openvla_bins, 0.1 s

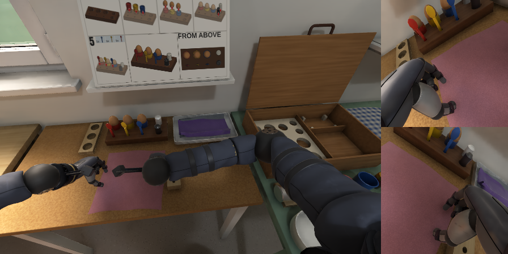R -132 178 638, -10 71 69, -9 -70 71, 26, tips 15 18 124, 15 75 125, 7 43 74, -10 41 66, -21 39 60. L -329 187 630, 19 69 70, 7 70 -71, 26, tips 15 -19 124, 15 -75 125, 6 -43 74, -10 -40 66, -21 -39 60. Base. Head -12 46. Camera 617, 0 -69 -72

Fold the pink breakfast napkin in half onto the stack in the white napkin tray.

128 130 131 128 128 128 69 128 128 128 128 128 128 128 128 128 128 128 128 128 128 128 128 130 130 128 128 128 67 128 128 128 128 128 128 128 128 128 128 128 128 128 128 128 128 128 128 128 128
